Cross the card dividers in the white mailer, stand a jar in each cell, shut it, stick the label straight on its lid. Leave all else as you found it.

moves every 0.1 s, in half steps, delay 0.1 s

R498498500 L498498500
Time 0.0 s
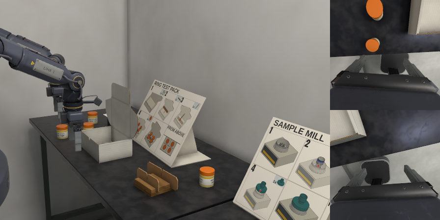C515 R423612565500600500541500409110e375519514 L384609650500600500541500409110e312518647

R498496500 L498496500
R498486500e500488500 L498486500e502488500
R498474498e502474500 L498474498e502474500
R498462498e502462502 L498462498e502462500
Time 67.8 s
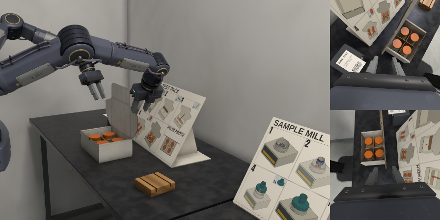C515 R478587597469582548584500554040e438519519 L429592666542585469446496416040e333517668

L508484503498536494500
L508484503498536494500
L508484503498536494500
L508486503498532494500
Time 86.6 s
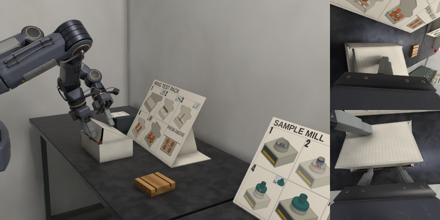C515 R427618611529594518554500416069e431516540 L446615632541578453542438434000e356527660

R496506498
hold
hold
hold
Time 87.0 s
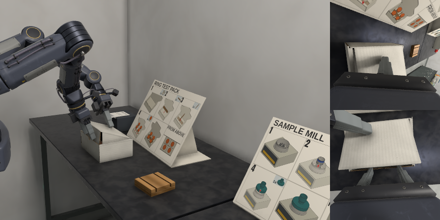C515 R427619610529594518554500416069e431517541 L446616631542578453542438434000e355527661

R500478498
R498456498e498480480
R500438500
R506440502
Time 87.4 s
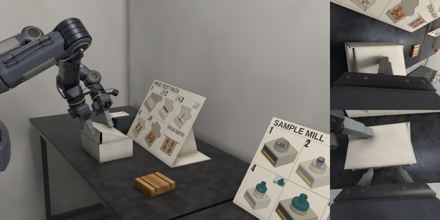C515 R427612610529594518554500416069e430513538 L446616631541578453542438434000e355527661

R519454511496500506500
R531480520491500513500
R534500523491500517500
R529514518491500515500
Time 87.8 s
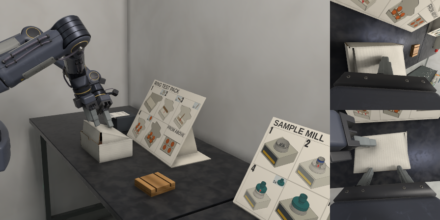C515 R433606614521597514554500416069e432514537 L445616631541578453542438434000e355527661

R514522507 L496504498
R498526498 L496500498
R490526493500500500500 L490484503
R490528493 L485466511502500500531
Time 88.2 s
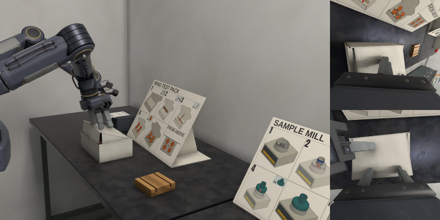C515 R434612615518598511554500416069e433519539 L445615631540578453543438434000e355526661

R490532493 L486450521504500496500
R492530493 L490452527506502494500
R494528496 L497472538513504485500
R494526496 L505498546520506477500
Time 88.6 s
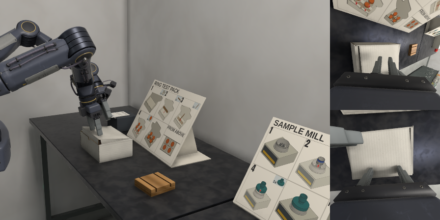C515 R433618614518598511554500416069e434521540 L443607637544579457538440430031e349520661

R496522498 L508512551524506474500
R498516498 L508510551526506474500
R498510498 L506510555530506474500
R498502498 L504508556532504476500
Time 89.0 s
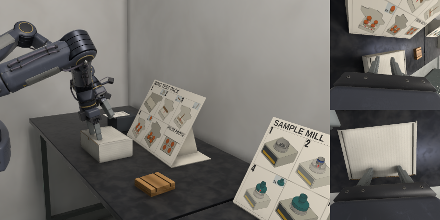C515 R432621614518598511554500416069e434523541 L445609649557576469524449418031e345523665

R498484498 L502506554532504478500
R502466502500500500465 L498504556532504480500
R517450513500500502500 L494504558533504482500
R534444529498500504500 L492504560535504485500
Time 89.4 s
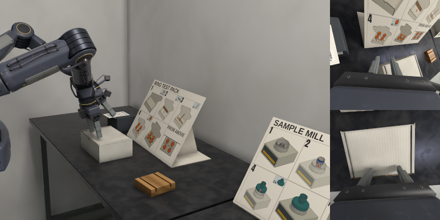C515 R434616615517598511554500416069e434521540 L445611661568572485515466407031e341524668

R549448540498500504500 L490502557537504485500
R559454549498500504500 L488500557537504487500
R555462546498500504500 L484498557537502489500
R551464542498500504500 L480498559539502491500
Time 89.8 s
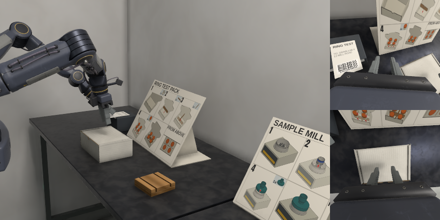C515 R445606624514599509554500416034e433524544 L443611674574567501510491401031e338522669

R538474531498500504500 L476498556539502493500
R525482520 L476496554536500495500
L474494554538500497500
R502496500 L472492554538500497500
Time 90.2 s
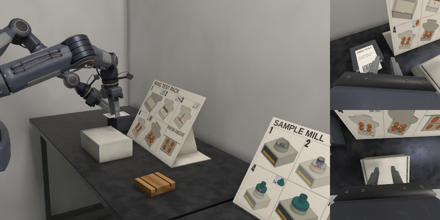C515 R451602629511599508554500416034e432527549 L438611686577561518509518402031e339518666

L468494552540500499500
L466494550540500501500
L466492546540502503500
L465496539538504505500
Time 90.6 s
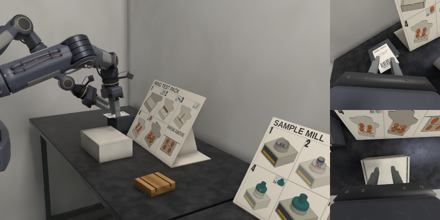C515 R451602629512599508554500416034e432527549 L431610697577554534508545411031e343514662

L468498530536508505500
L472500520534512505500
L477502508532518504500
L484504497530522504500
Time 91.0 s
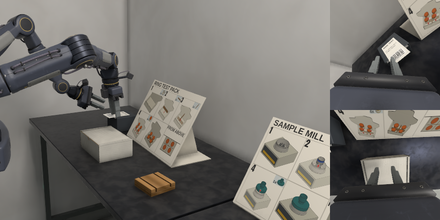C515 R451602629512599508554500416034e432527549 L425610702579547539499566425031e344514661

L489506489530526502500
L495508486528526500500
L497512484528526498500
L499512484528526496500
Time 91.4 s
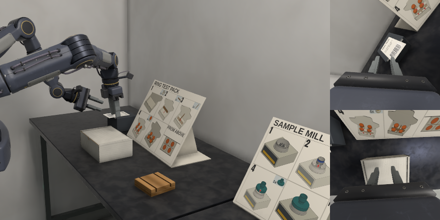C515 R451602629512599508554500416034e432527549 L424612699586539533486580441031e345518663

L499510484529526494500
L497510484529526494500
L497510484529526494500
L499512482528524496500
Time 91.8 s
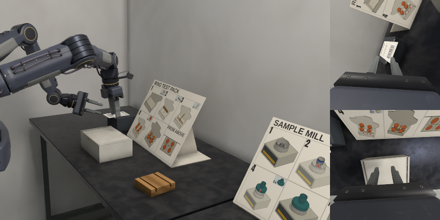C515 R451602629512599508554500416034e432527549 L424615696593530523480591463031e346524666

L499512482526524496500
L499510484526522496500
L497508490520516498500
L499502492512512497500
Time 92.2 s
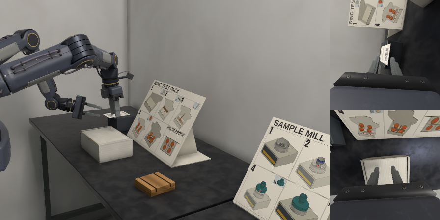C515 R451602629512599508554500416034e432527549 L424617694596524514478596483031e347529667

L498500494
L500498496502502500500
L500498498
hold
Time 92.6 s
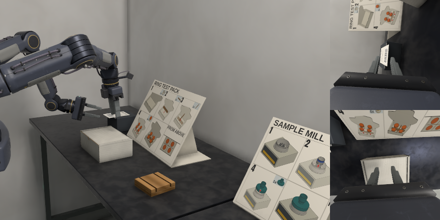C515 R451602629512599508554500416034e432527549 L424618693597524511478597486031e347530667

L502498498
L516502501
L534504503
L540506503
L536506503
